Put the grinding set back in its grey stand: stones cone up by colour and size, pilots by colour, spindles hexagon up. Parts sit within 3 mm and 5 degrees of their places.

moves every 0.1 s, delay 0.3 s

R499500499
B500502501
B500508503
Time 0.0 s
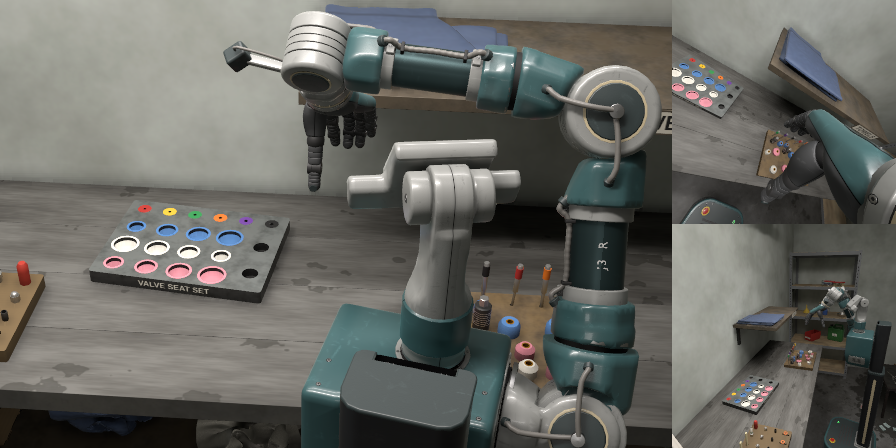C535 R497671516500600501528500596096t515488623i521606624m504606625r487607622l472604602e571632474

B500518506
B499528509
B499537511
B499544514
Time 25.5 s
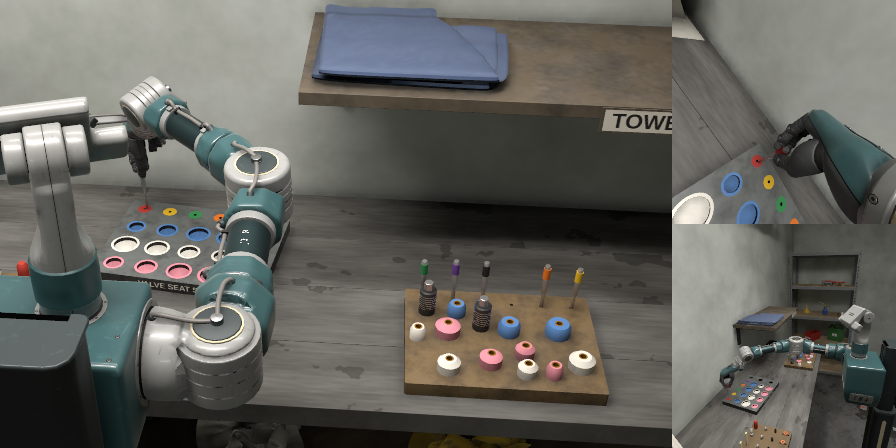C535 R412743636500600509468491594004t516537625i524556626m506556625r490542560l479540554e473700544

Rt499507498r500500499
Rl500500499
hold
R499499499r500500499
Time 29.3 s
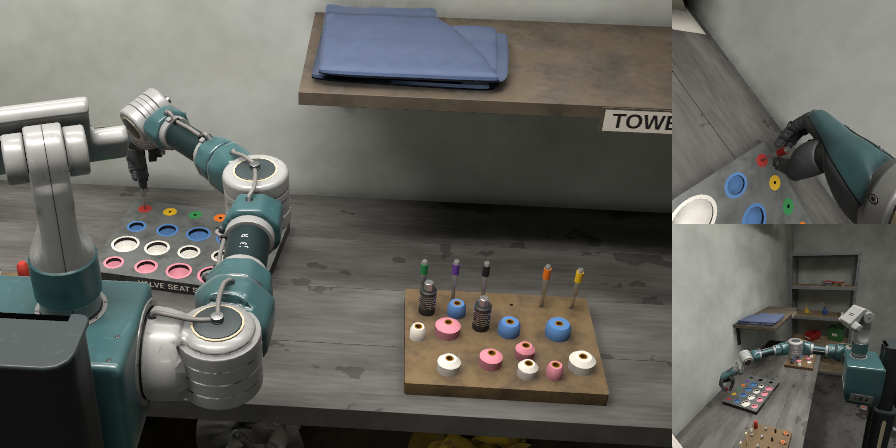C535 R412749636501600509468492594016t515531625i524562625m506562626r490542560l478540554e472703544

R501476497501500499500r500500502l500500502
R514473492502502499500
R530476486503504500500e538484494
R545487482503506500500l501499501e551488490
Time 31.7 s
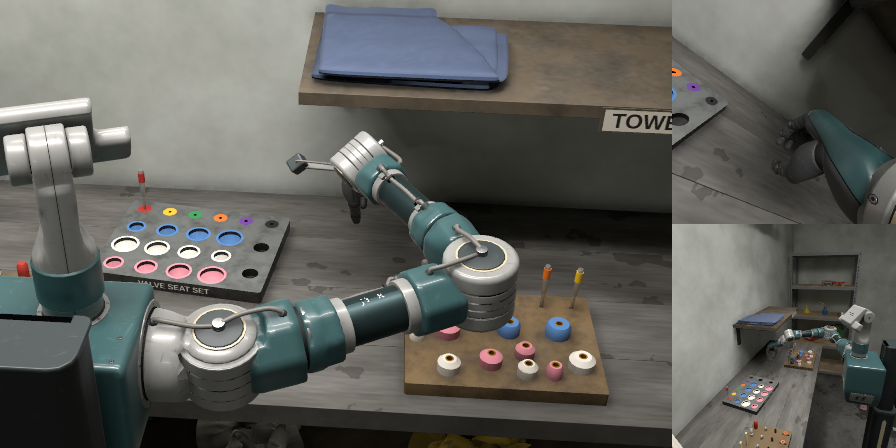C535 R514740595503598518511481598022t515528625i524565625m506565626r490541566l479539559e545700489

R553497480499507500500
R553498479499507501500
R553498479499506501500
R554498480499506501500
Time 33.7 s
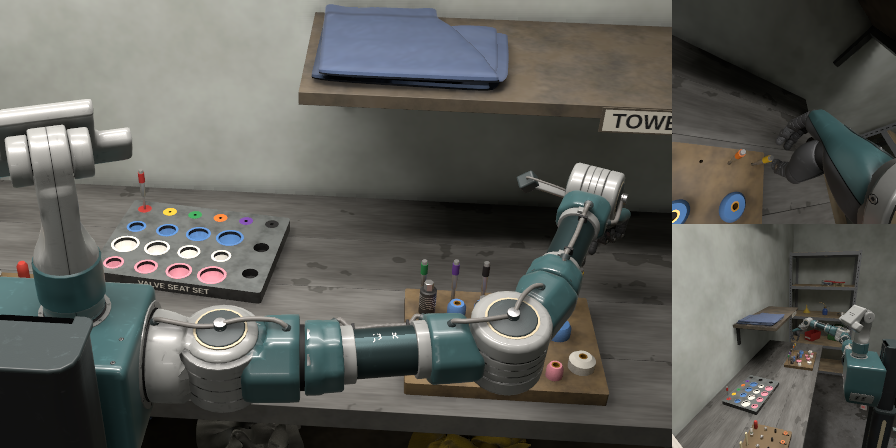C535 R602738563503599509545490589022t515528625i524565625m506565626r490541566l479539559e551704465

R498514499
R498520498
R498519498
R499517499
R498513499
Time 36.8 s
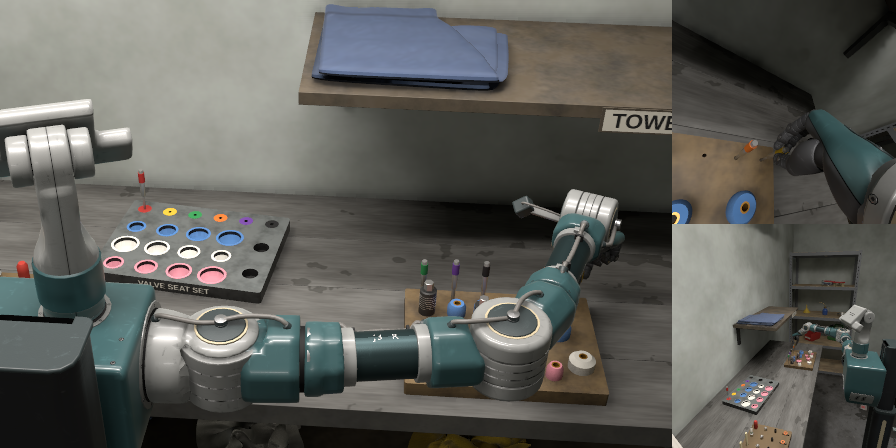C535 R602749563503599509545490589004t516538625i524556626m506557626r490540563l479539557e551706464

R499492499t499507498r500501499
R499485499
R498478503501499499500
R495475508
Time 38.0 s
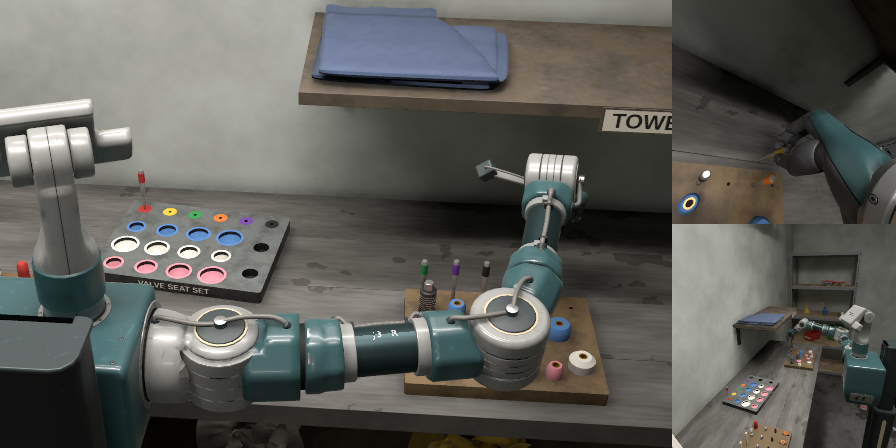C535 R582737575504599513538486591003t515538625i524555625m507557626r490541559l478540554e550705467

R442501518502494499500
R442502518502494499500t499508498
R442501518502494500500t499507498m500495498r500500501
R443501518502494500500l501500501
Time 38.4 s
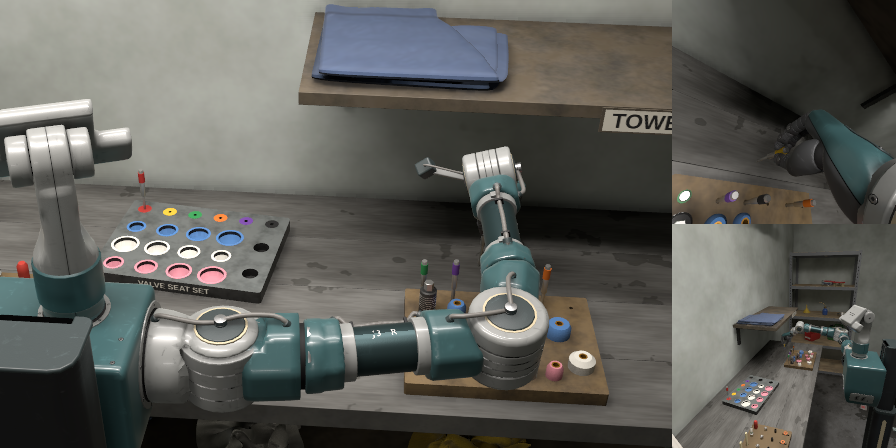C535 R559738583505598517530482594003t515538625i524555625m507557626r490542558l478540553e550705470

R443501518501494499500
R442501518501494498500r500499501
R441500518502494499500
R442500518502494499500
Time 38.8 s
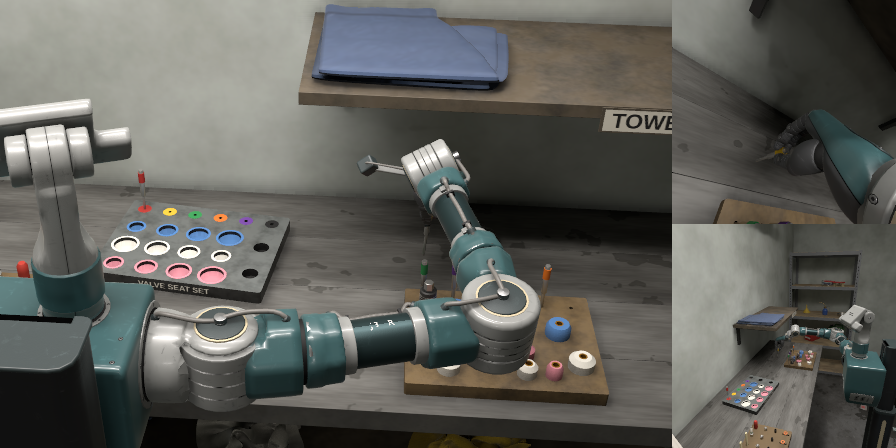C535 R536739591504598520521480596004t515538625i524555625m507557626r490542559l478540553e548706479

R443500518501493499500
R442500518501493498500
R442500519501494498500
R442500519500494499500
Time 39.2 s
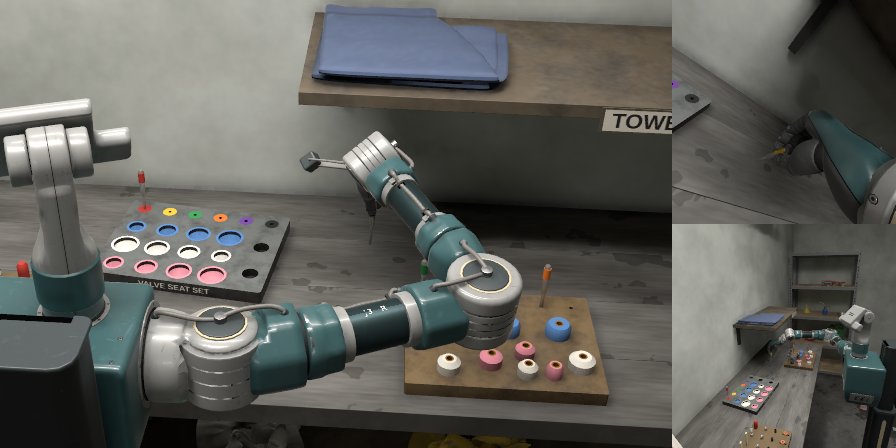C535 R512739599505598521513478597004t515538625i524555625m507557626r490541560l479540554e544707493

R443499519500494499500
R443498519499494499500
R443497519499494499500
R443497520498493499500
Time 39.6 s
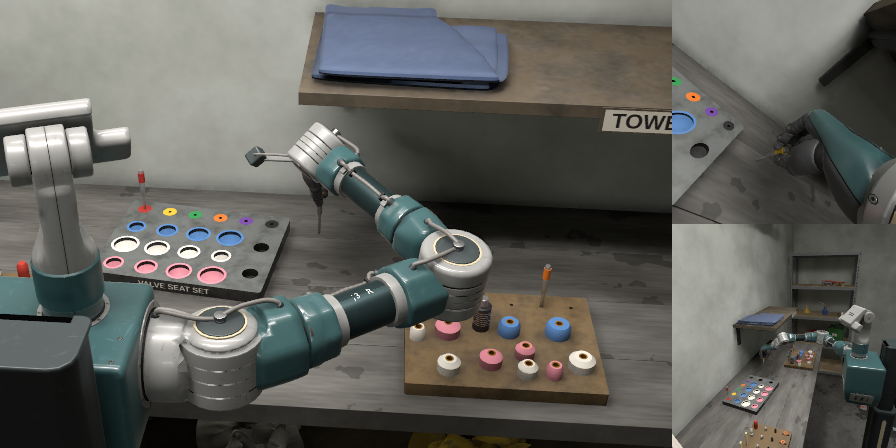C535 R492739607505597522504478597004t515538625i524555625m507557626r490541560l479540554e537708505

R443496520497493499500
R443496520497493499500
R443495520497494500500
R444496520497494500500
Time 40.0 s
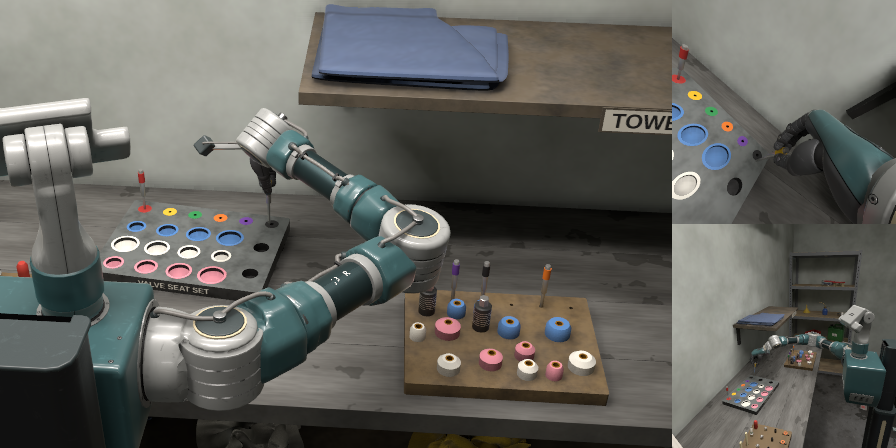C535 R469739615505598520495480598004t515538625i524555625m507557626r490541560l479540554e524708521

R444496520497493500500
R445498520497493499500t500508498
R451502518496494500500t500509497
R459507515496495500500m499494498r500501499
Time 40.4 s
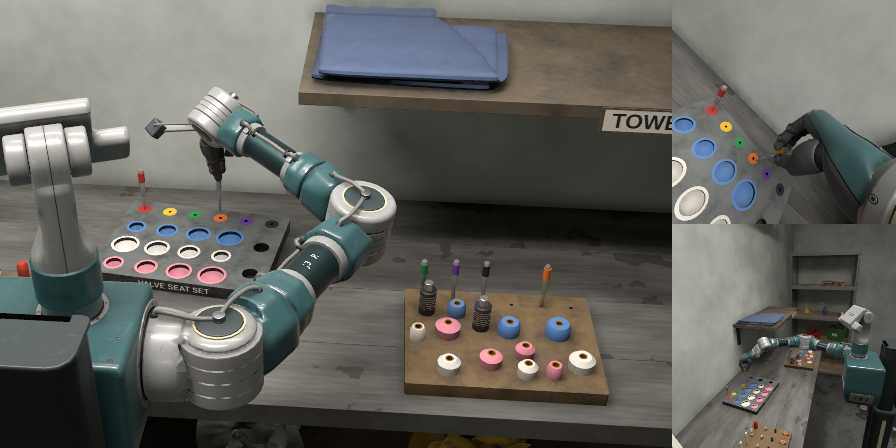C535 R446737624504599516486485598004t515538625i524555625m507557626r490541560l479540554e506707534

R475511509l500501499
R489512503499498500500
R498508500t499508498r500500499
Rt499507498i499498499m500495498l501500500
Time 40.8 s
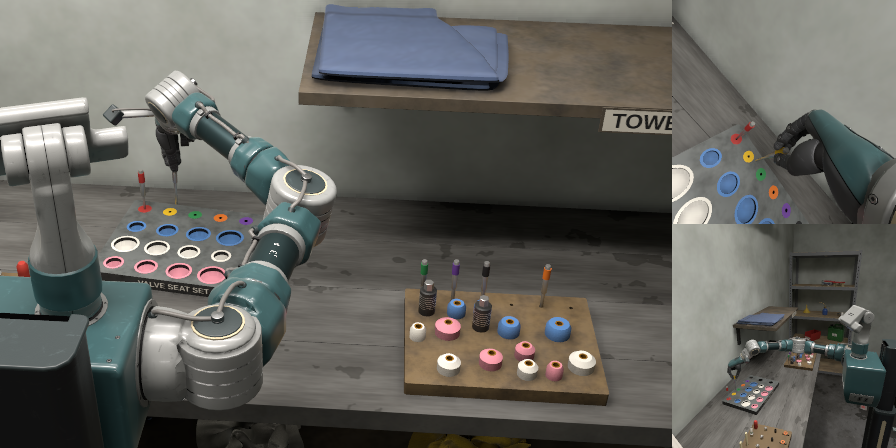C535 R424739633503600509477492597003t515538625i524555625m506557626r490542559l479540554e483707542

Rr500500501l501499501
Re500473500
hold
hold
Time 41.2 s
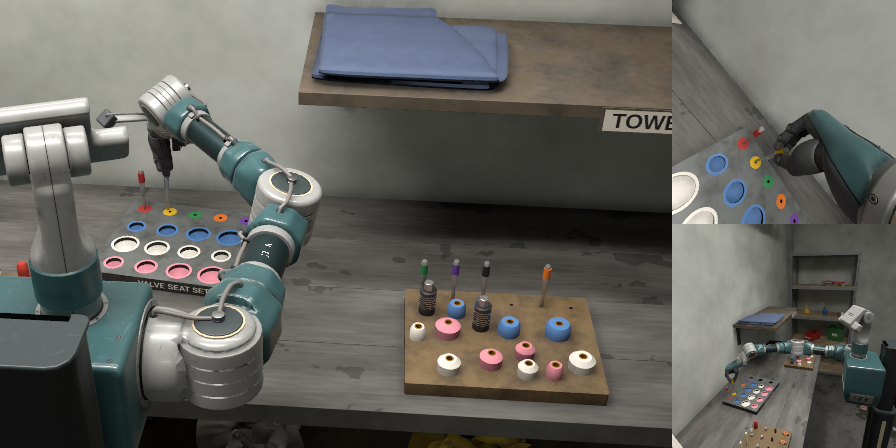C535 R423742633503600509476492597004t515538625i524555625m506557627r490542559l478541553e482708542

hold
hold
hold
hold
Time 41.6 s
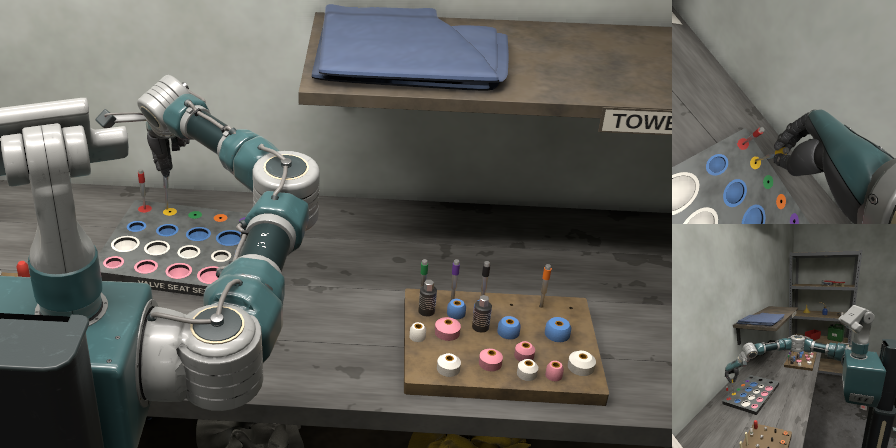C535 R423741633503600509476492597004t515538625i523555625m506557627r490542560l479540554e483701542

R500499498
hold
hold
hold
R500500499
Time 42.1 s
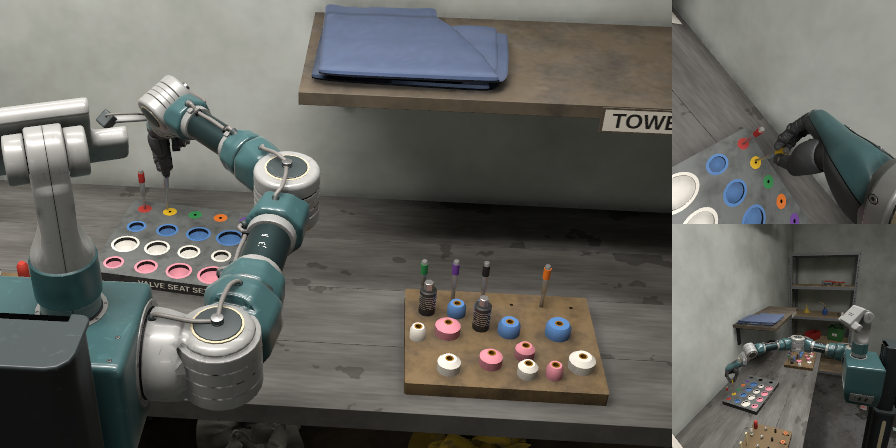C535 R424741633503600509476492597004t515538625i523555625m506557627r490542560l479540554e483701542

R501500499
R502500499
hold
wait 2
R500500499
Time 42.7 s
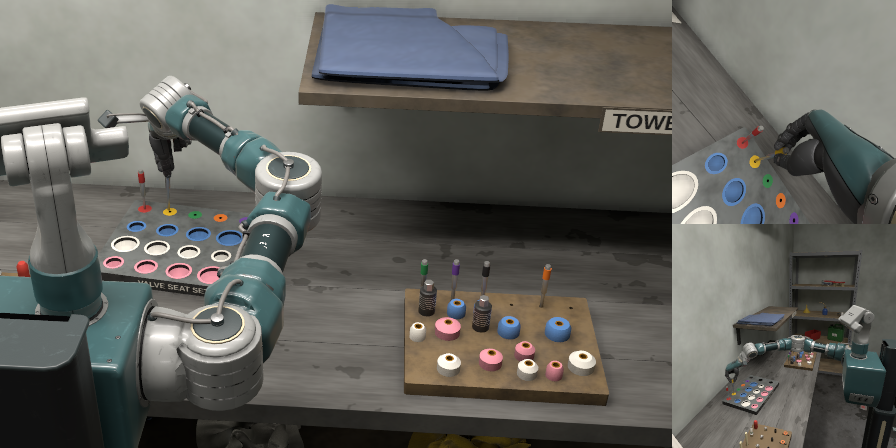C535 R424742633503600509476492597004t515538625i523555625m506557627r490542560l479540554e484701542

R500502499
R500503499
R499503499
R499503499
R499504499
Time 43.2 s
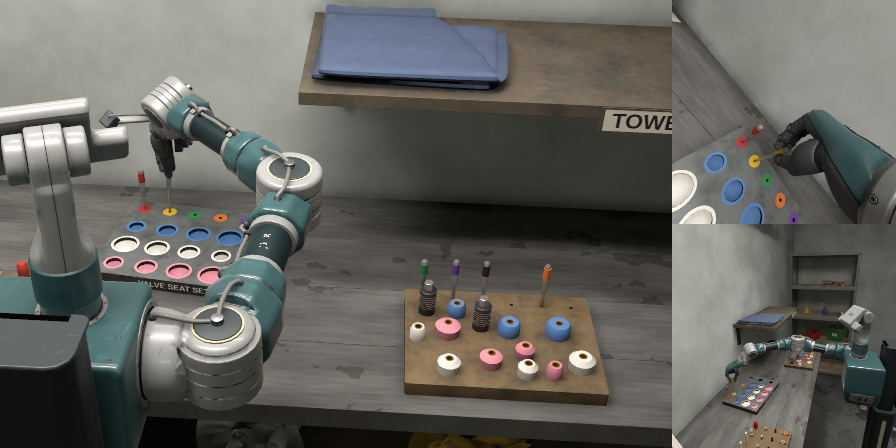C535 R425742633503600509476492597004t515538625i523555625m506557627r490542560l479540554e484702542

hold
hold
Ri500498500m500494497
hold
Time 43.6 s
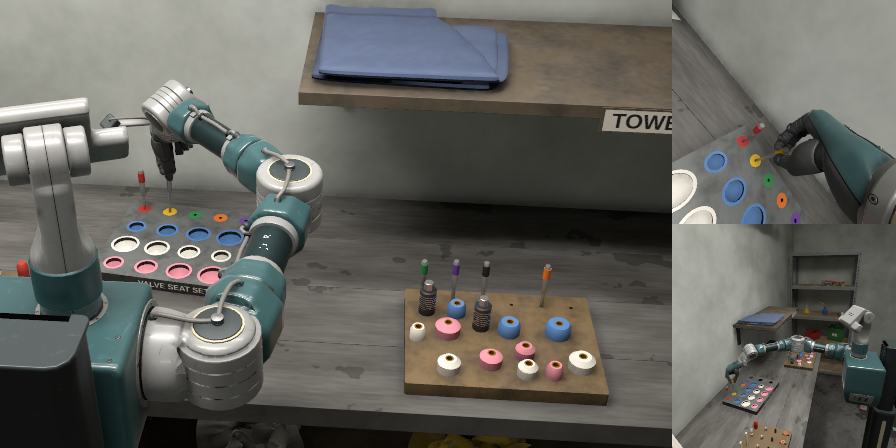C535 R425744633503600509476492597004t515538625i523555625m506557627r490542560l479540554e484702542

hold
R498502498
R497506498
R497508498
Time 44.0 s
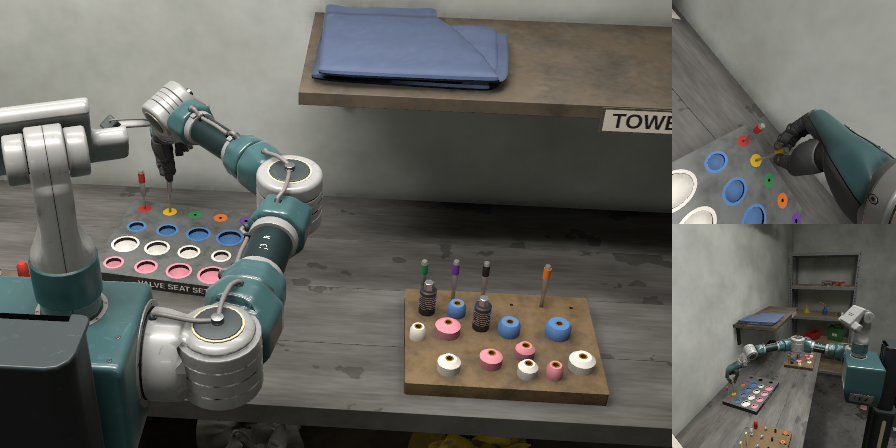C535 R425744633503600509476492597004t515538625i524555626m507557626r490542560l479540554e484702542

R497507499t499508497r500500499
R498504499t499509497
hold
Rl500501499
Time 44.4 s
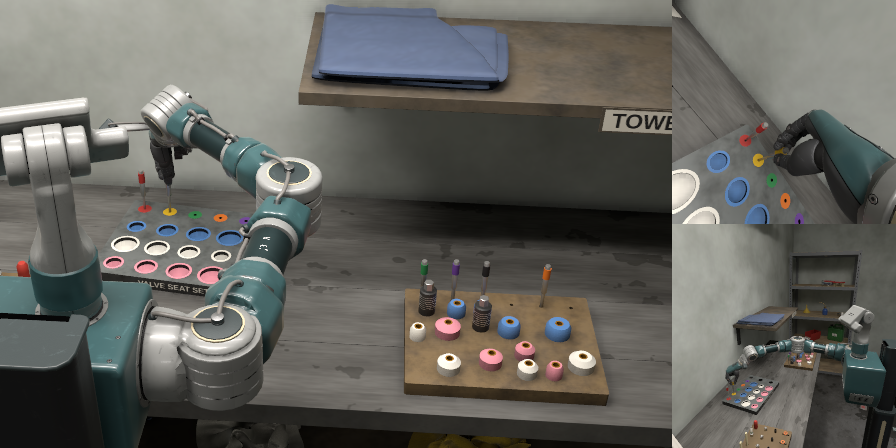C535 R424747633503600509476492597004t515538625i524555626m507557626r490542560l479540554e484704542

hold
Rr500500499
Rt499506498m499495498
R499500499t500502500i500499500m500499500
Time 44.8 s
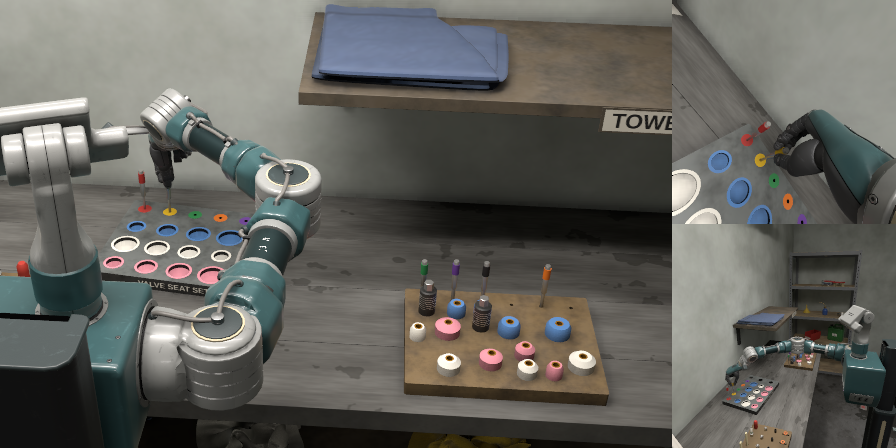C535 R424747633503600509476492597004t515538625i524555626m507557626r490542559l479541553e483704542

Rt500499500i500501500m500501500r500500501
Rt500499500i500502500m500502500
Rt500498500i500503500m500502500
Rt500498500i500503500m500502500
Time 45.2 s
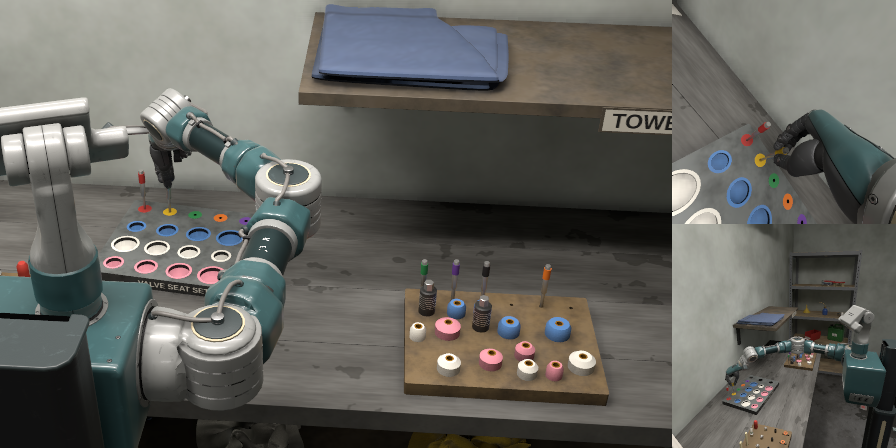C535 R424748633503600509476492597005t515537625i524555626m506558627r490542558l478541553e483704542

Rt500494499i500506499m500505499r500500501l500499501
Rt500493499i500507500m500506499r500500502
Rr500500503l500499502
Rt500497500i500503500m500502500r500500503
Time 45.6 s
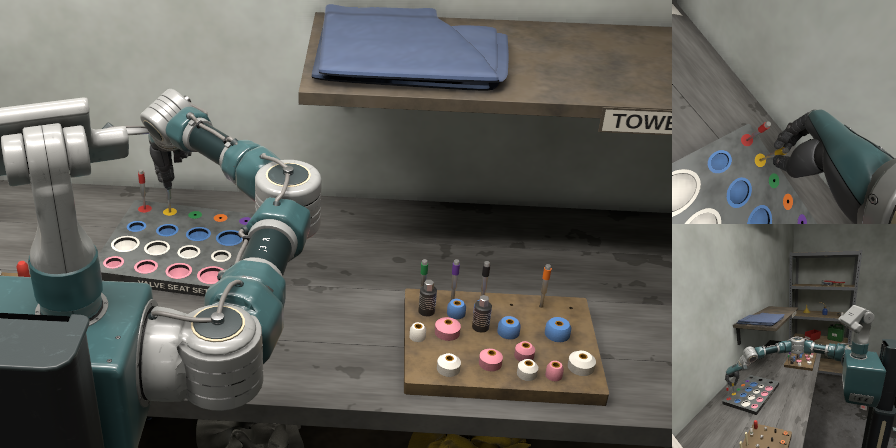C535 R424748633503600509476492597010t515535625i524559626m506560627r490542559l478541553e483704542

R499496499l500500502
R499486498r500500502
R503476496500501500500r500500502l500500502
R516472489500504500500
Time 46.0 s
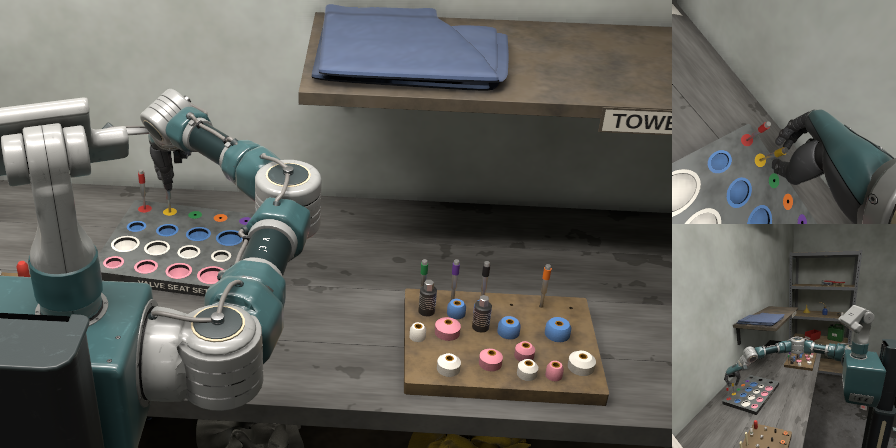C535 R424748633503600509476492597022t515529624i524565626m506565626r490542562l478540555e483704542

R530476481501507500500r500499501l500500502e534487490
R542485474501509500500r500499501e545489485
R548495471501509500500l501500501e549495481
R550500470500510500500r500499501e547498478
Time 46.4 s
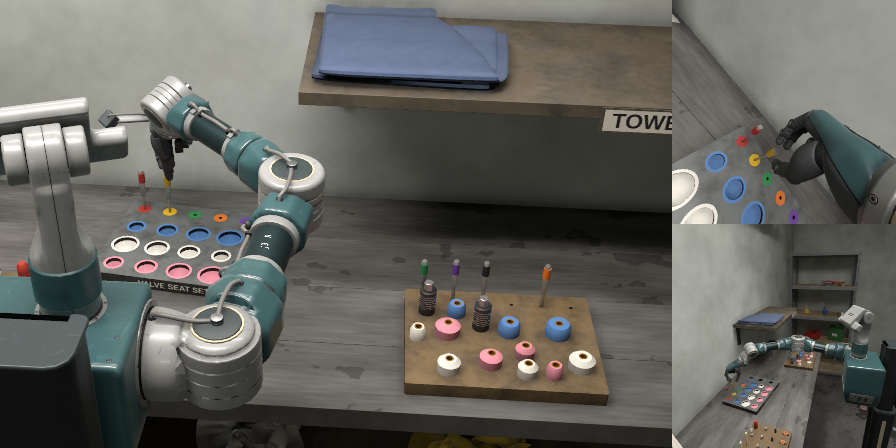C535 R426740632503600509478492597022t515528625i524565625m506565626r490542564l478540557e486701541

R549501470500510501500l501500501
R548501470500510500500l500499501
R549500471501510500500
R549500471501510500500
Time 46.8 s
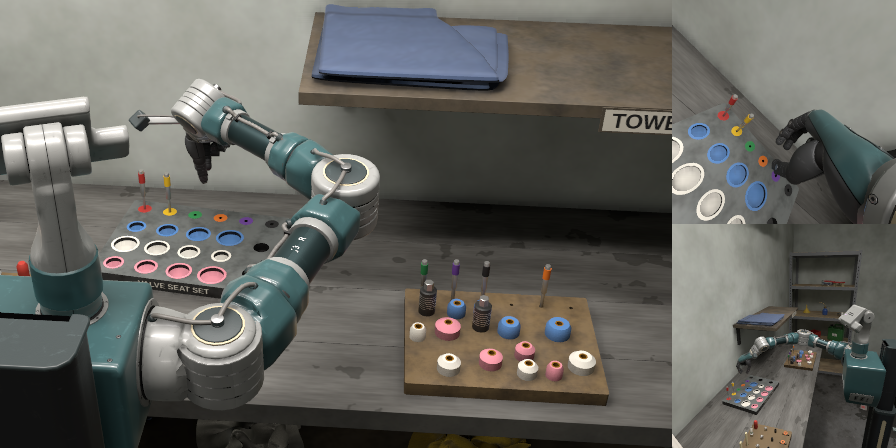C535 R448737619503599510493490599022t515528625i524565625m506565626r490540566l479540559e511698531

R550500470500510500500e536499467
R549500470500510500500
R549500471500510501500
R549501471500510501500
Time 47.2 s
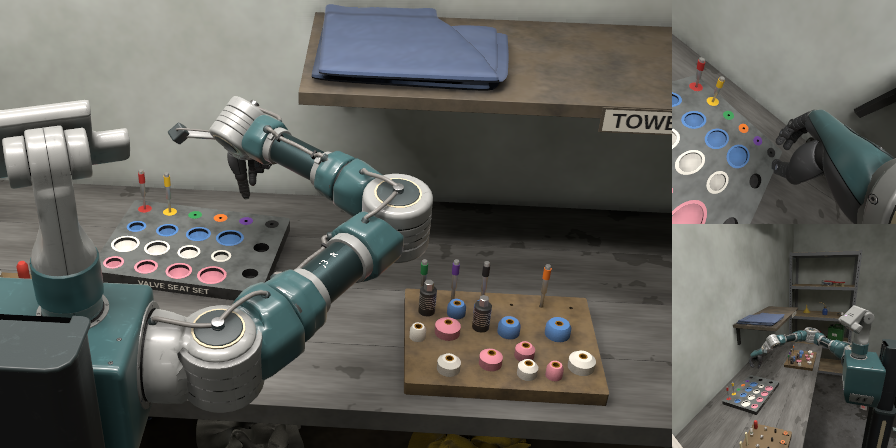C535 R468737607504599511507489599022t515528625i524565625m506565626r490540566l478539559e527699518

R550499471500510501500
R550499471499510500500
R550499472499510501500e521501459
R549500472499510501500
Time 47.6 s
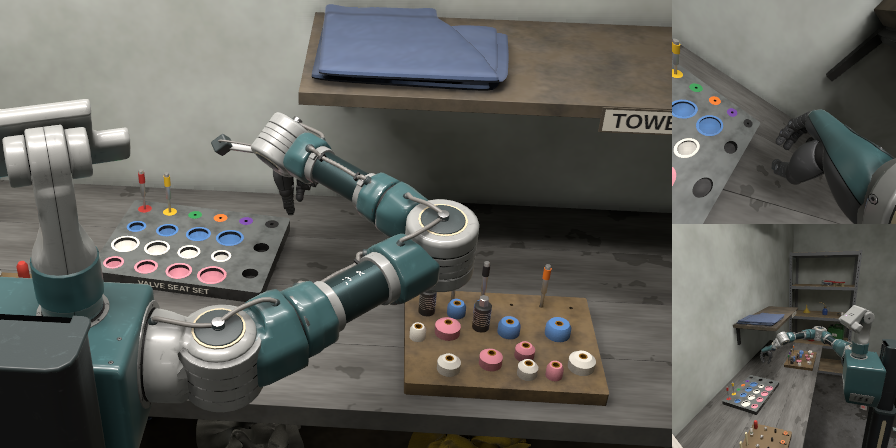C535 R489738595504599511521488597022t515528625i524565625m506565626r490540566l478539559e539700502

R549499471500510501500
R550499471500510500500
R550499471500509500500
R548499473499509501500
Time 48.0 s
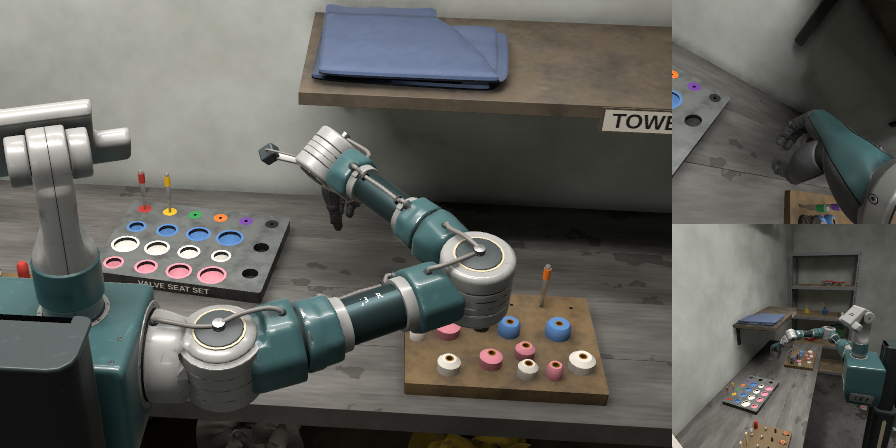C535 R509738584504599510535490593022t515528625i524565625m506565626r490540566l478539559e547702485

R544499475499509501500
R535500480499507500500
R524501486499505500500
R511500493
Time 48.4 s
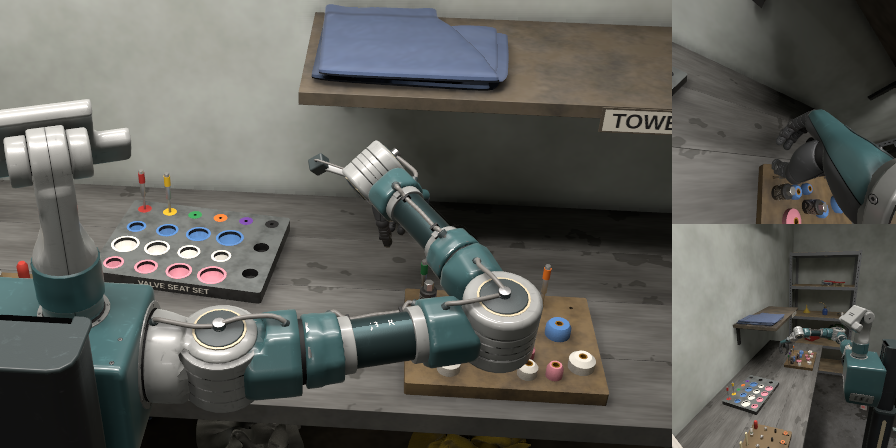C535 R527738573503600509546490588022t515528625i524565625m506565626r490540566l478539559e550704472

R503500497
hold
hold
R498507500
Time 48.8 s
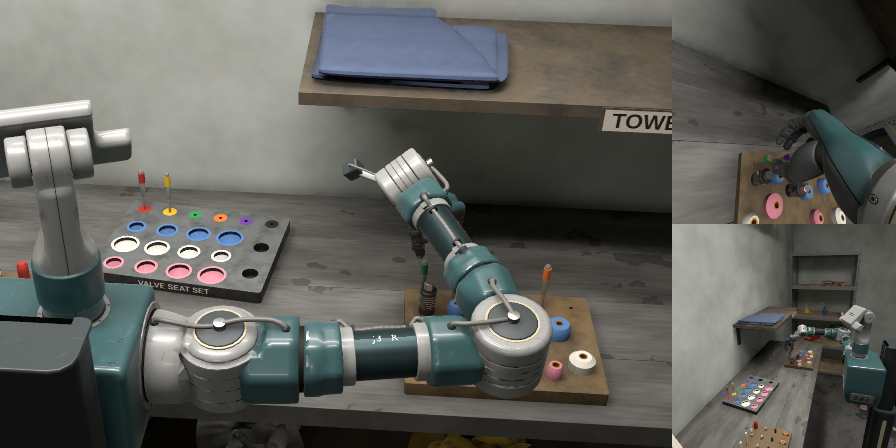C535 R539738567503600508552492585022t515528625i524565625m506565626r490540566l478539559e551705464

R498514500
R499519499
R499520499
R499518499
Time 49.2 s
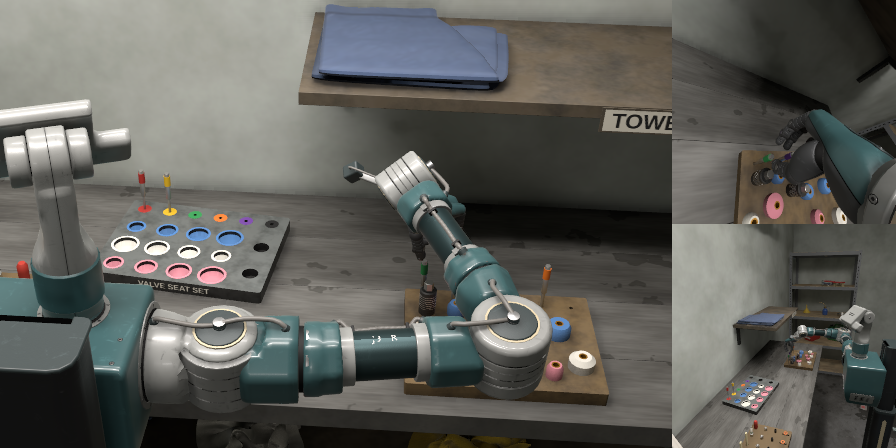C535 R538740567503600508552492585022t515528625i524565625m506565626r490540566l478539559e551705464

R499514499
R499508499
hold
hold
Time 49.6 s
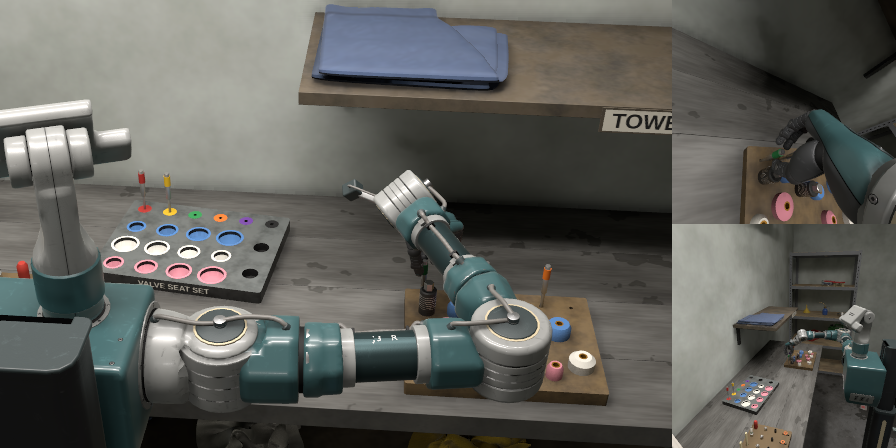C535 R539749568503600508552492585022t515528625i524565625m506565626r490540566l478539559e551706463

hold
Rt500506500i500495500m500494500
hold
Rt500506500i500495500m500494499
Rt500505500i500495500m500494499
Rt500505500i500495500m500494500
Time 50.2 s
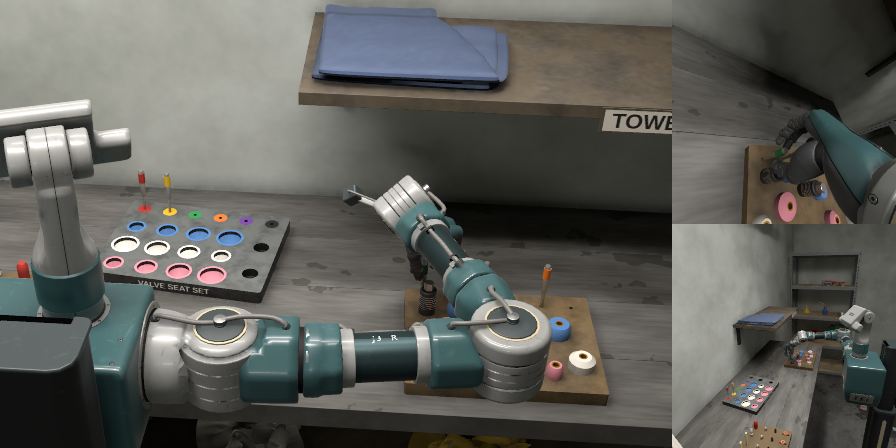C535 R538750568503600508552492585020t515529625i524564625m506564626r490540566l478539559e551706463

Rt500505500i500495500m500495500
Rt500501500i499498500m500499500
Rt501506498i499498499m500499499r500500499l501500499
Rt501508497i499497498m500498498r500500497l501500497
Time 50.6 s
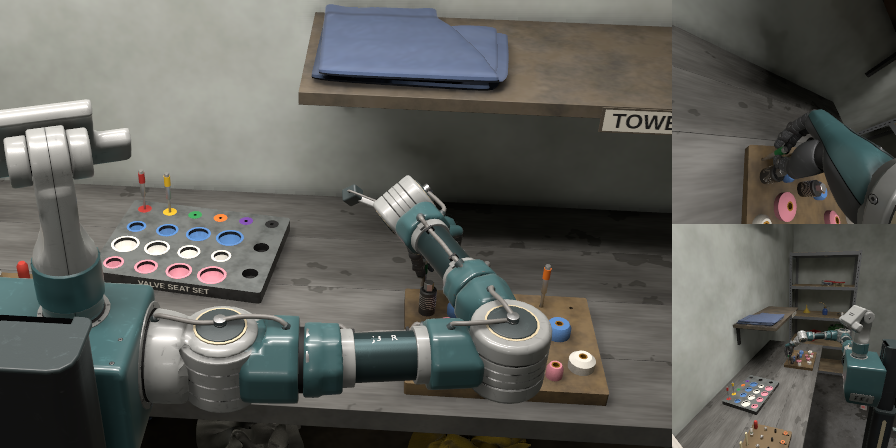C535 R538750568503600508552492585006t515536625i524557626m507556626r490540566l478539559e551706463

Rt501510497i499495498m499496498
Rt500508498r500500497l501500497
Rr500500497l500500498
Rm500497499r500500497l500500498
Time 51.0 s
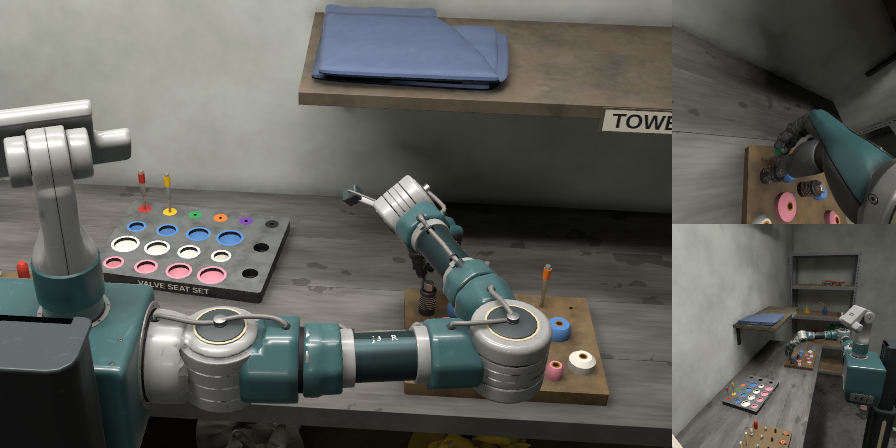C535 R538750568503600508552492585004t515537625i524557625m507556625r490540564l479539558e551706463

hold
Rr500501498l500501498
R499496499
R499490499
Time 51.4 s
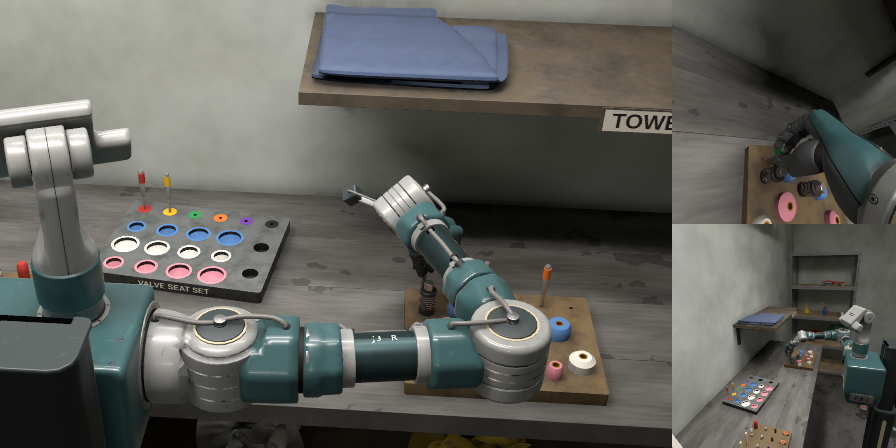C535 R538750568503600508552492585003t515538625i524557626m506554625r490540561l479539555e551706463

R498483499r499501499l500501499
R496478500
R489476504501498499500
R477476511502496499500
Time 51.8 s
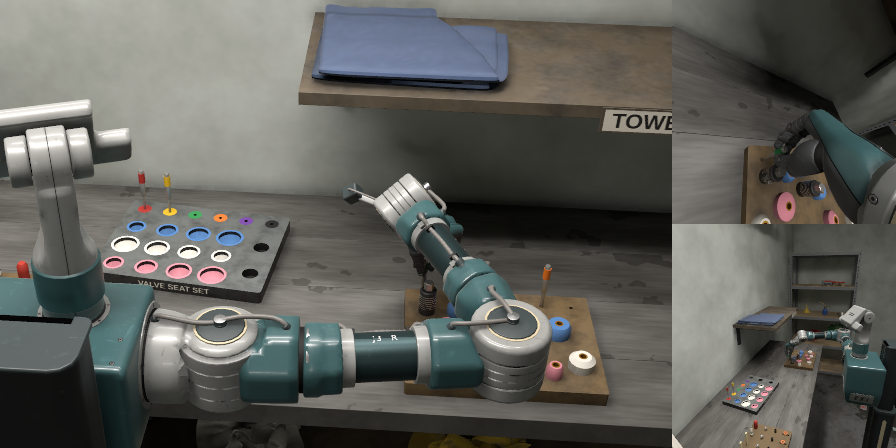C535 R539748568503600508552492585003t515538625i524557626m506554625r490541559l479540553e551706463

R464482519502493499500e497493525
R455490524501491499500e495492532
R451496526501490499500e493494535
R450500526502490499500e491496536
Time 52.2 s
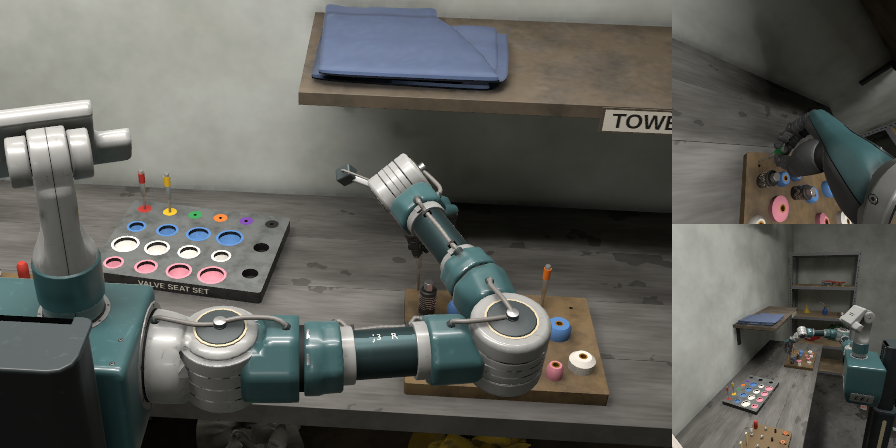C535 R533738571504599510549490587003t515538625i524557626m506554625r490541559l478541553e550704470

R451500526502490499500e488495538
R450500527501490499500
R451500527501490499500
R450500527501490499500
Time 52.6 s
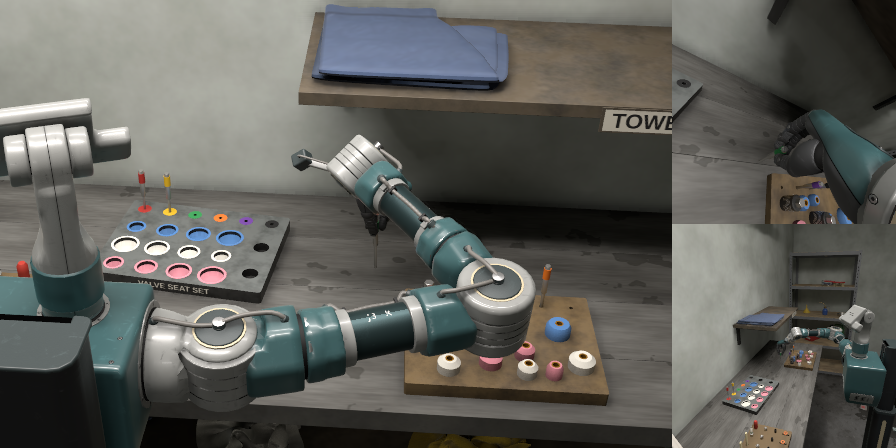C535 R513737582504599512536487592003t515538625i524557626m506554625r490541559l478541553e547701485

R451499527501490499500
R451500527501490499500e477496537
R451500527500490500500
R452499527499490500500
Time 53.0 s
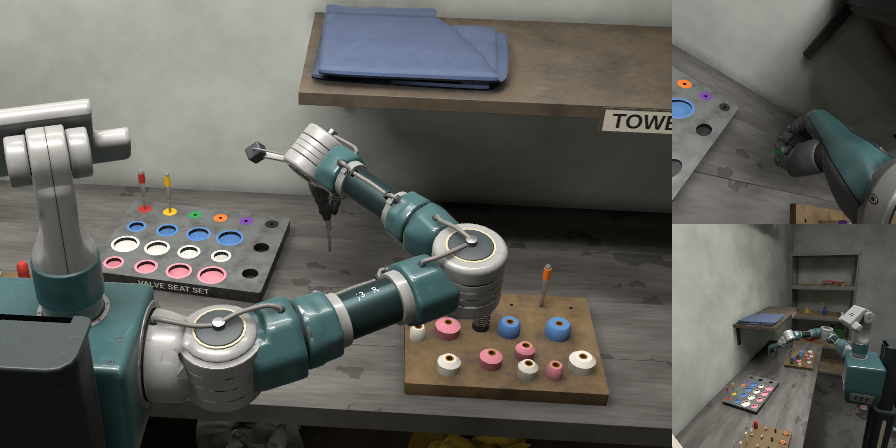C535 R494737594504599513523486596003t515538625i524557626m506554625r490541559l478541553e539700502

R452498528499489500500
R452498529499489500500
R452498529498489500500e464496532
R452498529498489501500
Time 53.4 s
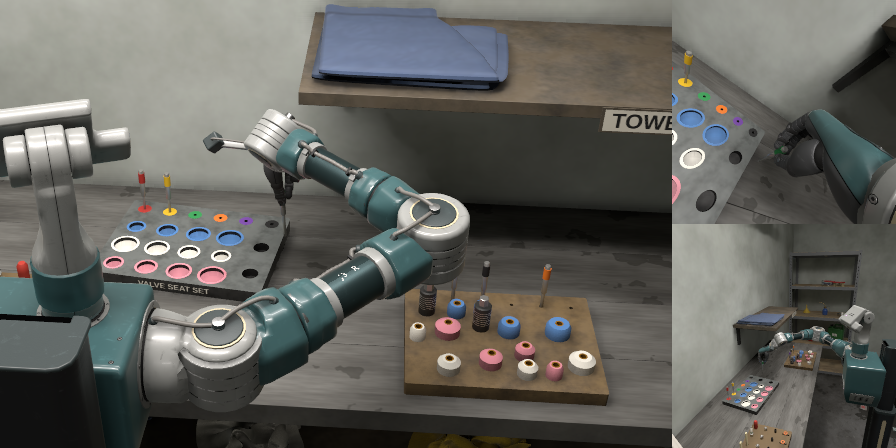C535 R474737605503599513509487599003t515538625i524557626m506554625r490541559l478541553e527699517

R453497529498489501500
R454499529498489501500
R457502527498489501500
R463508524498491501500
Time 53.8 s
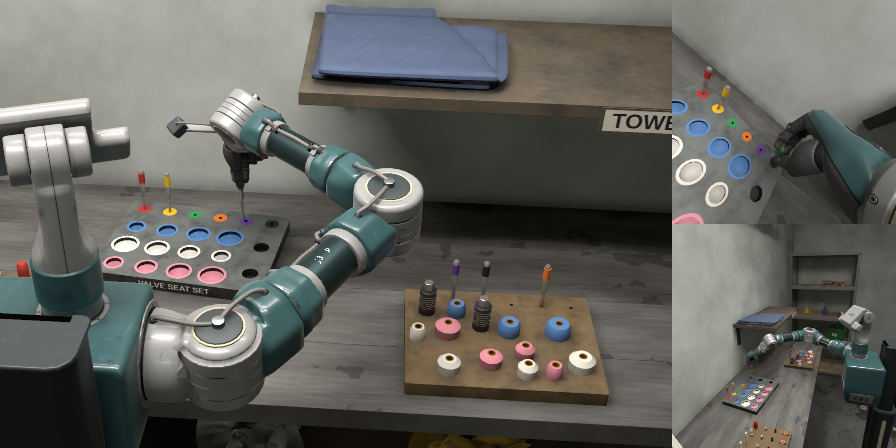C535 R455736618501600510493490599003t515538625i524557626m506554625r490541559l478541553e512698530

R474511517498494501500
R485512509499496501500
R495509502
R499504499
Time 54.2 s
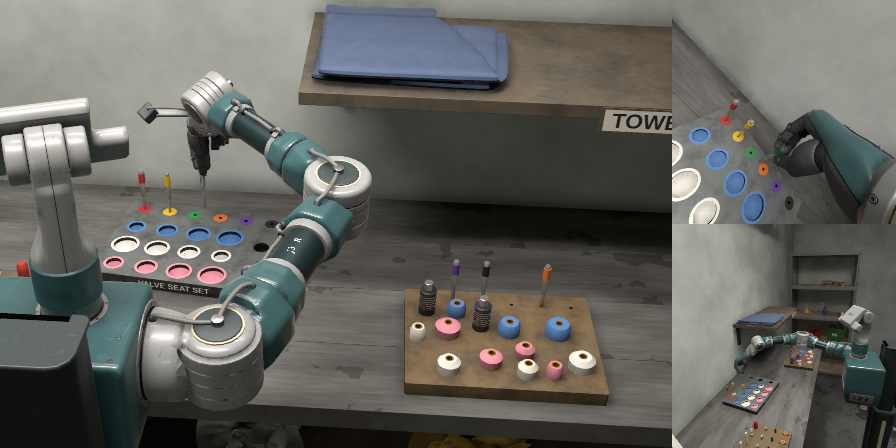C535 R439738629499600506479494598003t515538625i524557626m506554625r490541559l478541553e496701538

R499500499
hold
hold
hold
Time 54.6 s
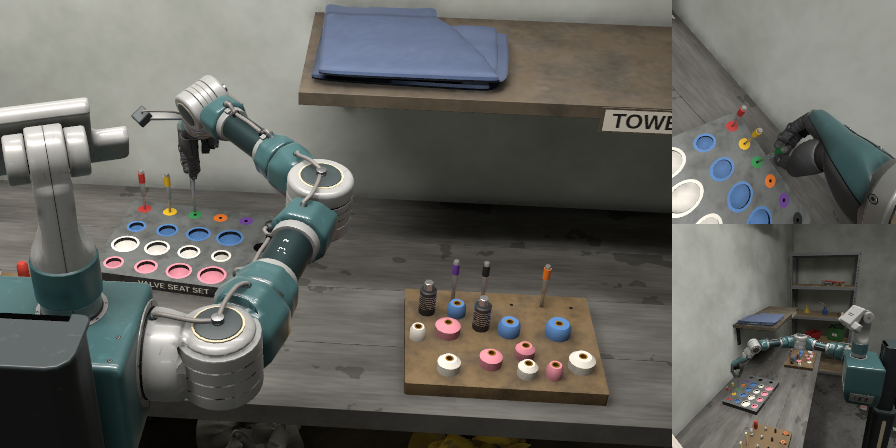C535 R436741631498600505477494597003t515538625i524557626m506554625r490541559l478541553e495702539

R499501499
R499502499
R499503499
R499504498
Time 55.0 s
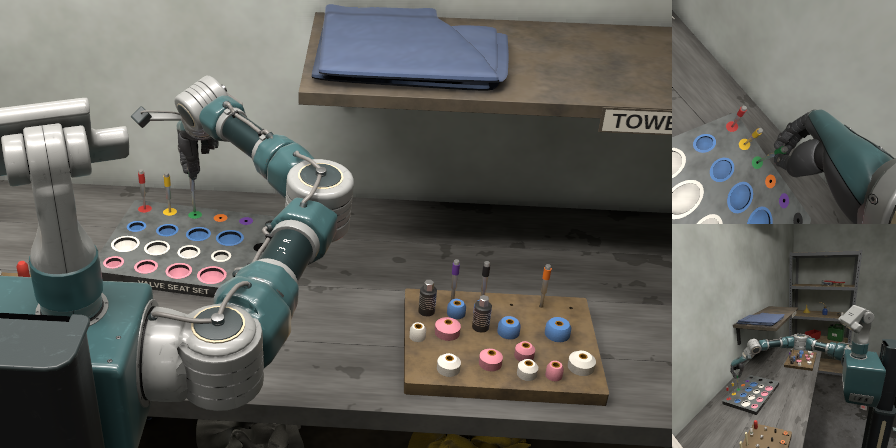C535 R436741631498600506477494597003t515538625i524557626m506554625r490541559l478541553e494702539

R499505498e499500500
R500504499
R500501499
hold
